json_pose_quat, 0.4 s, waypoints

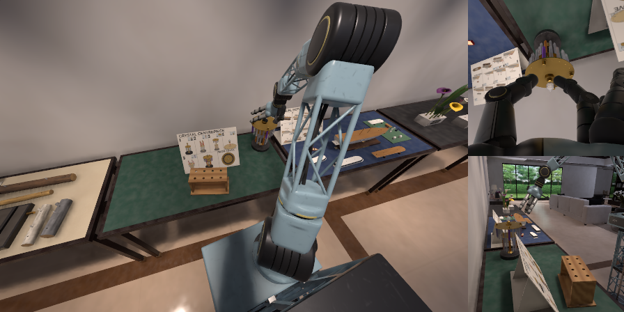R 716 -370 364, 39 -17 -90, 49 87 5, 29, tips 0 -27 176, 30 123 159, 0 25 178, -30 122 159. Base. Head -22 48. Camera 12 175 964, 62 -25 -74, -38 -93 0
{"arm": {"position": [0.716, -0.370, 0.364], "rotation": [0.218, 0.254, 0.942, -0.032], "gripper": 0.029, "thumb": [0.000, -0.027, 0.176], "index": [0.030, 0.123, 0.159], "middle": [0.000, 0.025, 0.178], "ring": [-0.030, 0.122, 0.159]}, "base": [0.000, 0.000, 0.000], "head": [-0.385, 0.837]}

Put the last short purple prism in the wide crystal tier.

{"arm": {"position": [0.706, -0.365, 0.373], "rotation": [0.215, 0.254, 0.942, -0.031], "gripper": 0.030, "thumb": [0.000, -0.028, 0.176], "index": [0.030, 0.124, 0.157], "ring": [-0.030, 0.124, 0.157]}}
